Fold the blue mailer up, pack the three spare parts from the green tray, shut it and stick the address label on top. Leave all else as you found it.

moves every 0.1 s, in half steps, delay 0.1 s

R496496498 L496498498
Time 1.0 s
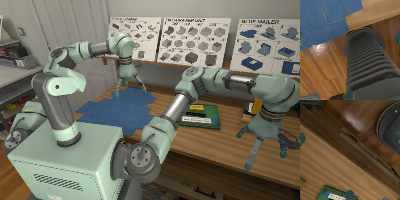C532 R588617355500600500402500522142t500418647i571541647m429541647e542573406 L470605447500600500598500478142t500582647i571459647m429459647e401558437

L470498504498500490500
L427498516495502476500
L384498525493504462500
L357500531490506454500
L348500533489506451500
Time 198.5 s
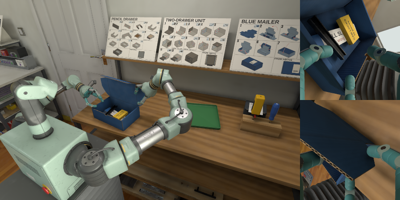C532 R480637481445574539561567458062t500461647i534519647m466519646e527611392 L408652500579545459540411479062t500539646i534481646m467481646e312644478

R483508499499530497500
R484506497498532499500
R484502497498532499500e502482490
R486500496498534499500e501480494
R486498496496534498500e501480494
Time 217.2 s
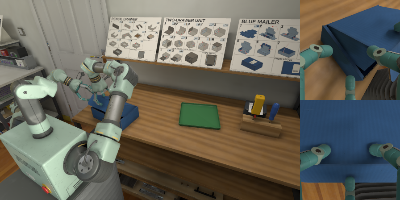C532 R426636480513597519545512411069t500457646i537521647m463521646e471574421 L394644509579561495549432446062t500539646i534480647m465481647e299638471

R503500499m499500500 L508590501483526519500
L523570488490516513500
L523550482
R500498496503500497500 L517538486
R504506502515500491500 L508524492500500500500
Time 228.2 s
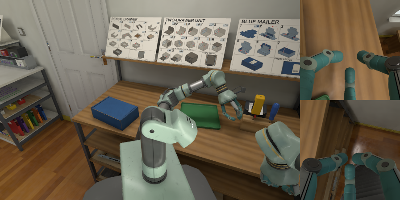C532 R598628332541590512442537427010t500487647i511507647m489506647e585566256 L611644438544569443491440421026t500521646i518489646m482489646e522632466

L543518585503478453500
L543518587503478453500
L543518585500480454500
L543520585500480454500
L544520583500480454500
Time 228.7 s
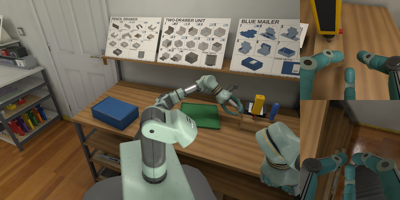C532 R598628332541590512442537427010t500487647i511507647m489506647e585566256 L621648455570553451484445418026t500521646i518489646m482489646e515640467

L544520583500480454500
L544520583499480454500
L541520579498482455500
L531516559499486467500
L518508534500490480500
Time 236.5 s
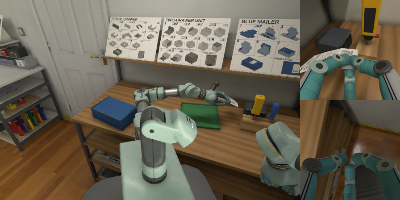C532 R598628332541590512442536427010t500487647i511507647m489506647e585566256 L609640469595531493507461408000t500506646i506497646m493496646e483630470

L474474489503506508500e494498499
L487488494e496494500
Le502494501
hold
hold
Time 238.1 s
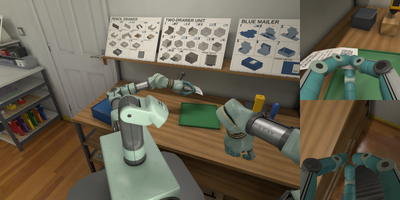C532 R578628367538590520457537417010t500487647i511507647m489506647e580566289 L558637501593536510524463410000t500506646i506497646m493496646e436631479

L495496496 B461554585
B460555586
B460554585
B461552584
B463550580
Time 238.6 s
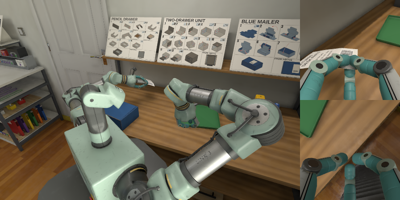C532 R536628409531590530483536408010t500487647i511507647m489506647e561566335 L479637533586536535548463421000t500506646i506497646m493496646e369631476

B466547573
B470542565
B475536557
B480530547
B485523535
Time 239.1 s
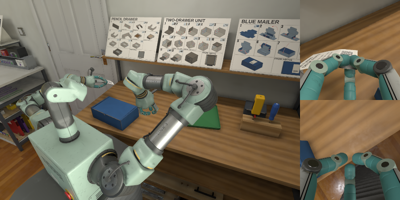C532 R493628434523590537506536407010t500487647i511507647m489506647e536566368 L408637540575536555566463435000t500506646i506497646m493496646e315630459

B490515523
B495507511
hold
hold
hold
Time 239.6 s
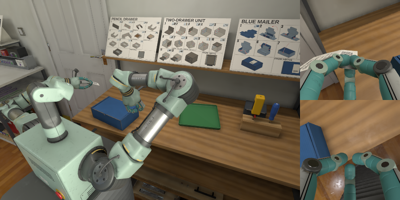C532 R480628439520590538513536408010t500487647i511507647m489506647e527566377 L386637539571536561571463440000t500506646i506497646m493496646e300630451

hold
hold
hold
hold
hold
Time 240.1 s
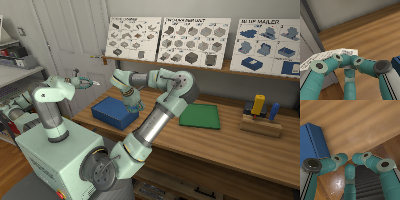C532 R480628439520590538512536408010t500487647i511507647m489506647e526566378 L387637539571536561571463440000t500506646i506497646m493496646e300631451

R485506533497492503500 L515490467499512497500
R469514571492486508500 L529486439497524497500
R456522605489478510500 L542482414496536494500
R452526619489476510500 L547484407494542493500
R451526621489474510500 L547484407494542493500t500485491i482510486m519512486
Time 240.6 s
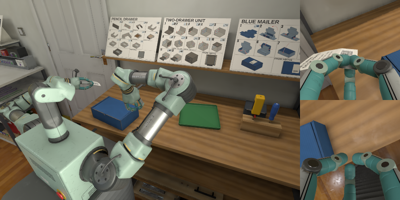C532 R476629447515592536516534407010t500487647i511507647m489506647e524569384 L390635532576535554565461434000t500506646i506497646m493496646e300634451

R451526621491474511500 L549484408496544494500t500483490i479512484m522513483
R451526621490474513500 L550486413498542495500t500485492i482510487m519512486
R451526621492474514500 L550490417498542495500t500483490i479512484m522513483
R450526622492474514500 L549492423498542495500t500486492i483510488m518511487
R450526622494474515500 L547494429500542496500
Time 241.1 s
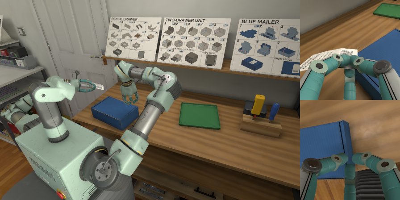C532 R467635471502595530530528409010t500487647i511507647m489506647e514577402 L400633515589533530543457420000t500506646i506497646m493496646e301638451

R450526622494474515500 L547496433500542496500
R454524615496474514500 L547500438500540496500
R465518583498480510500 L546502440500542496500
L545506443500542496500
L546508446497544497500
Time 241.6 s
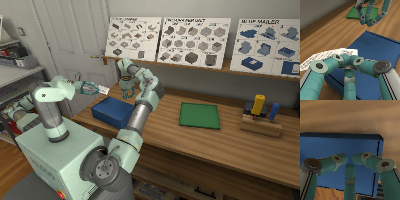C532 R458640494489596524542527414010t500487647i511507647m489506647e498588417 L409633502595531505519456412000t500506646i506497646m493496646e303637455

R499496502 L548510447497544497500
L548512451495546496500
L546516455493546495500
L544520460494548493500
L542520464494546493500
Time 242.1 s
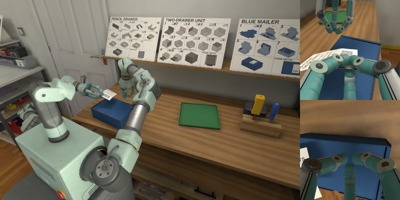C532 R456641497487596524544528415010t500487647i511507647m489506647e496589419 L417636492593528476492454412000t500506646i506497646m493496646e314646463

L532514473496534494500
L521508483497520497500
L509502491498508499500
hold
hold
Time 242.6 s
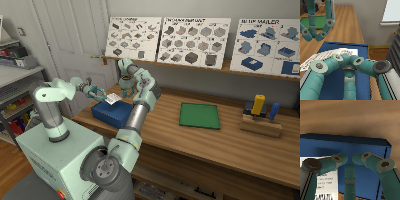C532 R457641497487596525544528415010t500487647i511507647m489506647e496589419 L423639487587524457472452417000t500506646i506497646m493496646e324652469

hold
R502498496
hold
hold
hold
L501498498
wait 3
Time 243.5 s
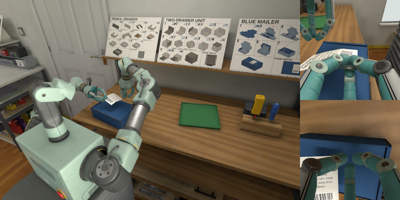C532 R456641497487596525544528415010t500487647i511507647m489506647e496589419 L423639487587524456472451417000t500506646i506497646m493496646e324652469

L502518496491500509500
L504538495481500518500
L503552497473500525500
R496500498 L505552498473500527500
R472512503 L503540499477500523500
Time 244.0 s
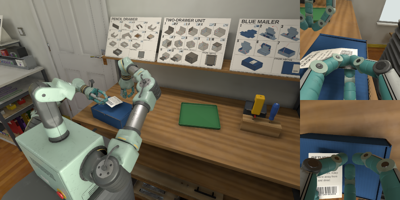C532 R457641497487596525544528415010t500487647i511507647m489506647e496589419 L423645487584527454476442422000t500506646i506497646m493496646e325653469

R442528507 L503528499485500515500
R416546511 L501516498491500509500
R407558512 L499510497496500505500
R428560510
R456554505
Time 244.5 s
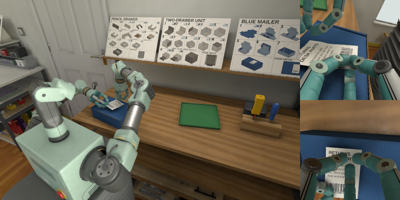C532 R445648499487596524544527415010t500487647i511507647m489506647e489593423 L423650487582531451482433428000t500506646i506497646m493496646e326653470

R482544501
R493534497
R498522495
hold
Lm518512487
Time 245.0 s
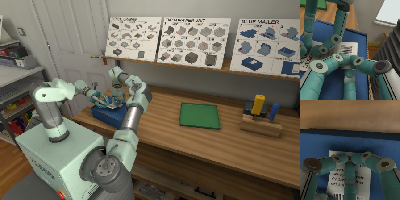C532 R441655500487596525544528415009t500487647i511506646m489505646e486598425 L423650487582531451482433428000t500506646i506497646m493495646e326653470

Rm499502501
Ri501502501
hold
Rm499503501 Lt500490494i487508491m514509491
Ri501503501 Lt500496498i495503497m505503497
Lt500501500i501500500m499500500
Ri501503502m499504502 Lt500502500i502499500m498499500
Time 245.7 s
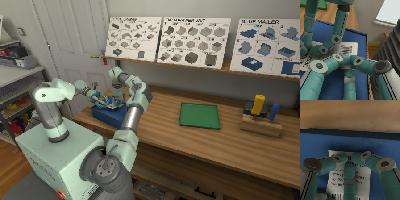C532 R441655500487596525544528415009t500487647i511505646m489505646e486598425 L423650487582531451482433428000t500506646i506496646m493495647e326653470

Lt500503500i503498500m498499500
Ri501504502m498504502 Lt500504500i503498500m497498500
Lt500506500i504498500m495498499
Ri502504502m498505502 Li504498500m495498499
Lt500504500m495498499
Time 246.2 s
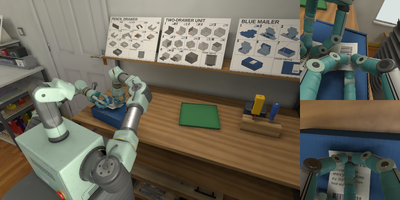C532 R441655500487596525544528415009t500487647i511506646m489505646e486598425 L423650487582531451482433428008t500511646i510494646m489493647e326653470

hold
Ri502505502
Rm498506502 L498500499m496499501
L498498499
L498496499m495499501
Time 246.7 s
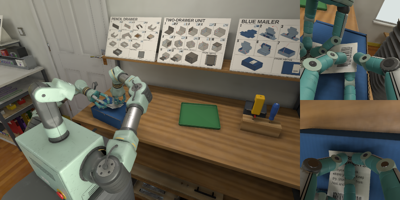C532 R441655500487596525544528415009t500487647i511506646m489505646e486598425 L424650487581531451482433428013t500515646i513493646m488492645e327653470

Ri503505502m497506502 L496494500m496499501
L481494509
L461494520m498499501
L434494536
R500506496 L414494547m501502500
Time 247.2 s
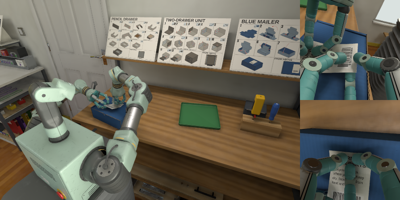C532 R441655500487596525544528415009t500487647i510507646m489507646e486598425 L422650488582531451482433428017t500515646i513493646m484490647e326652470

R495506487i505504503m497505503 L411490548503500499500
R486506472 L422486544505502498500m503502499
R472508450i505504503 L439478534509504495500
R458508431i504505503 L455472524512506492500
R449508416 L470474513
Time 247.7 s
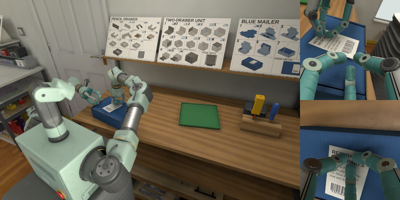C532 R439655497487596525544528415010t500487647i512505646m490507646e487597424 L407648497582531451481435427015t500515646i513493646m486492647e321646469

R447508413i502506503m495504503 L485482504509504495500
R452508420i501507502m494504503
R462508437i500507502
R477508457i499508502 L501498498
R487506475m495503502
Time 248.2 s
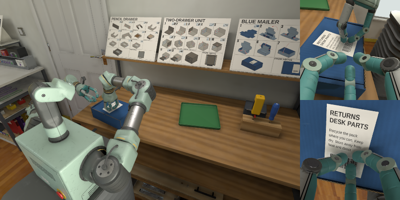C532 R430655484488596526544528415011t500487647i514505647m490507647e490593422 L403645499581531451477439424015t500515646i513493646m486492647e321644469

Ri499508501m495503502
Ri499508501
Rm495502501
hold
hold
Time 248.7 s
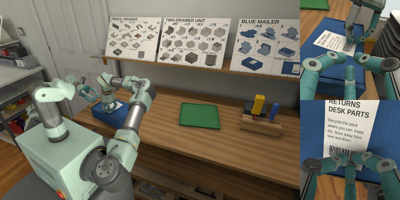C532 R429656481487596525544528415011t500487647i511507647m489507647e491593422 L403645499581531451477439424015t500515646i513493646m486492647e321645469

R501486507 L493482501t500509500i508495500m493496500
R502466525 L487468505t500518500i515491500m486492500
R514456558m498501501 L480454511i515492500m486492500
R524458589i501499500m503499500 L480450511
R532482606i500495499m504498499 L478448510
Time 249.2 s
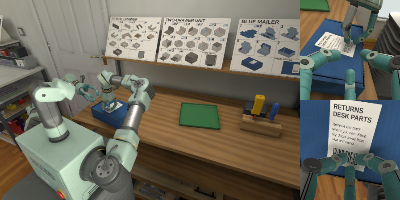C532 R429653485487596524544527415016t500487647i511513648m484509648e488592422 L401642500581531451477439424040t500529646i524486646m476486647e321643470

R534508607i500494499 L480450511
R525530581 L484462506
R519540552m501499499
R509530524
R505518504
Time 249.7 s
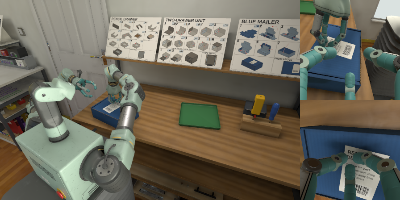C532 R434654503487596524544527414011t500487647i512507647m488507647e477598427 L398634503581531451477439424050t500533646i529484646m472484647e322639471

R495508491i501500500
R484506478
R467506461i502501501m500501501
R451504443i502503502m499502502
R441504430m497503502
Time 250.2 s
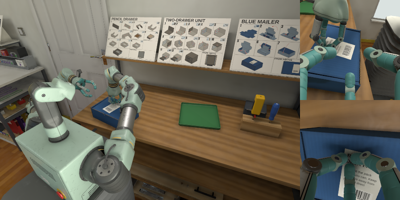C532 R433656502487596525544528415007t500487647i511503645m491505645e478599427 L398634503581531451477439424050t500533646i529484646m471484647e322639471

R438504427i502506503
R446504435m496504502
R457504448i501507502m496503502
R474504465i501507502m496503503
R486504478i501507502
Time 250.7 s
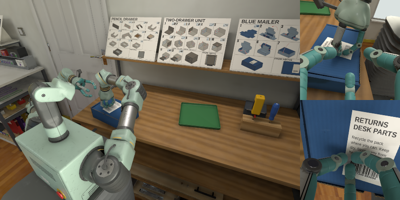C532 R423656491488596525544528415009t500487647i512504646m490506646e480595425 L398634503581531451477439424050t500533646i529484646m471484647e322639471

Ri501507502m496503502
hold
Rm495503502
Ri501507502
hold
Ri501507502
R500498491t500496500i505509502m492505502 L501496498
R507468484t500487500i514514501m483510501 L496488500
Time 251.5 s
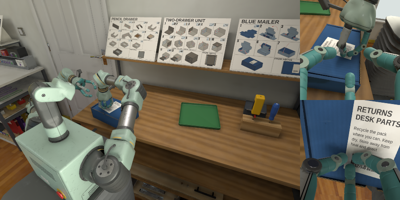C532 R421656490487596525544528415010t500487647i511506646m489507646e480594425 L398634503581531451477439424050t500533646i529484646m471484647e322639471

R516434474t500481500i523519500m474515500 L493478501
R528416466i524517499 L489468504
R537416460t500491500i510502499m493504499 L488464503
R547430453i500495500m502498500 L488464503
R553440449m506497500 L489466504
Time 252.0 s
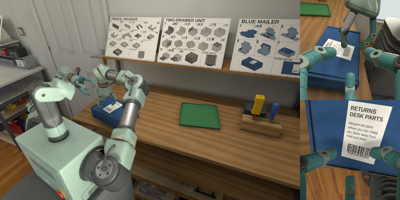C532 R425645485487596525544528415059t500468647i533523646m466520647e483588422 L396630504581531451477439424050t500533646i529484646m471484647e323637472

R559446445i496495500 L492474503
R568450440m502499500
R575456435i499499500
R582462429e588482449
R589468423
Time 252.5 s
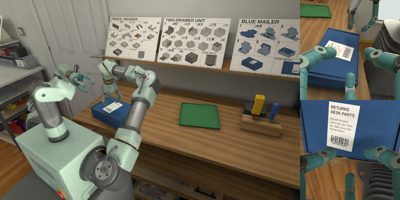C532 R437635474487596525544528415050t500467647i529517647m471517647e496580414 L395626505581531451477439424050t500533646i529484646m471484647e324635473

R597474418
R606480413
R606484413
R580490433
hold
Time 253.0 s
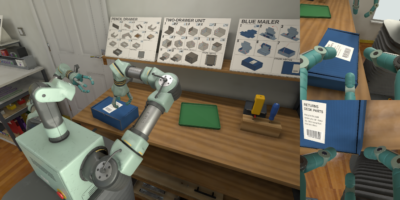C532 R456631459487596525544528415050t500467647i529517647m471517647e516577400 L395626505581531451477439424050t500533646i529484646m471484647e324635473

hold
hold
R502498496
hold
hold
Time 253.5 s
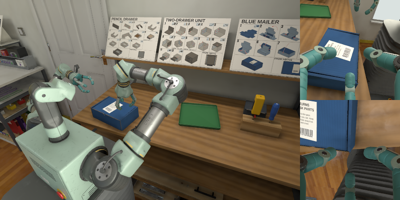C532 R459631456487596525544528415050t500467647i529517647m471517647e521577396 L394627505581531451477439424050t500533646i529484646m471484647e324635473

R502498496
L502496495
hold
hold
hold
hold
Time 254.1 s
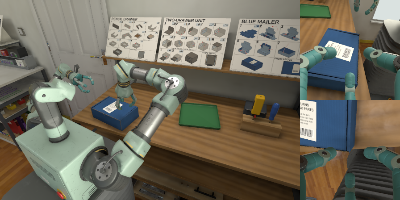C532 R460631456487596525544528415050t500467647i529517647m471517647e521577396 L395626505581531451477439424050t500533646i529484646m471484647e324635473

hold
hold
hold
hold
hold
